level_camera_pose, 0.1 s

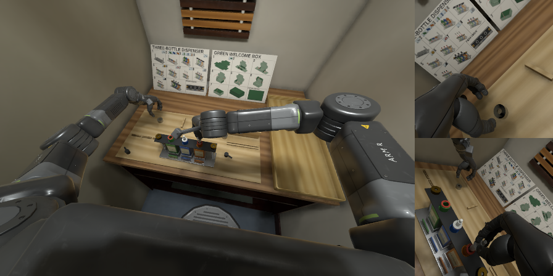R -34 477 342, -2 100 3, -32 -3 95, 1, tips 15 38 124, 25 54 125, 5 55 124, -11 43 56, -22 42 51. L -305 592 601, 0 100 0, -38 0 -92, 48, tips 15 -16 124, 24 -78 125, 6 -78 125, -10 -40 66, -21 -39 59. Base. Camera 689, 0 82 57, 100 0 0
R491619336498600503468497595001t500500500i500500500m500500500r500500500l500500500 L424648400500600500462500408048t500500500i500500500m500500500r500500500l500500500 B500500500

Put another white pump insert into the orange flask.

R492620336498600503468497595000t502513496i498493497m500494497r500499500l501499500 Lt499500500i500499500
